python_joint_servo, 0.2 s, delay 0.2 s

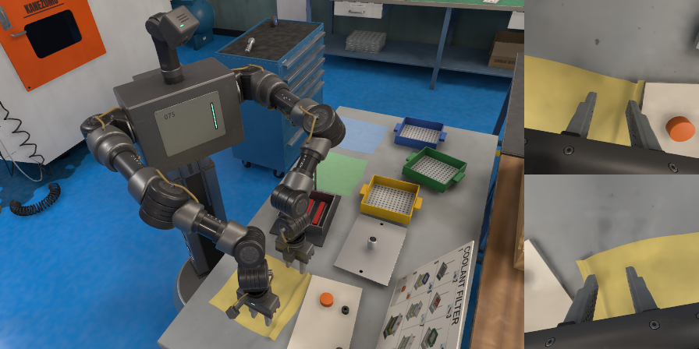R joints 88 -5 -127 48 -59 22 -146, 633 -77 52, 0 0 -100, -90 -44 0, 38. L joints 92 7 -122 83 -58 6 102, 546 102 52, 1 0 -100, 90 44 0, 40. Torso joints 793. Base. Camera 1153 -276 1041, -69 34 -64, 51 86 -9
right.servo_j([1.542, -0.092, -2.218, 0.845, -1.038, 0.383, -2.542])
right.gripper.move(0.038)
left.servo_j([1.607, 0.129, -2.134, 1.447, -1.014, 0.097, 1.788])
left.gripper.move(0.040)
torso.move(0.793)
base.move(0.000, 0.000, 0.000)

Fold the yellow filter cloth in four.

right.servo_j([1.561, 0.087, -2.090, 1.220, -1.072, 0.165, -2.418])
right.gripper.move(0.041)
left.servo_j([1.604, 0.108, -2.116, 1.617, -1.025, 0.007, 1.954])
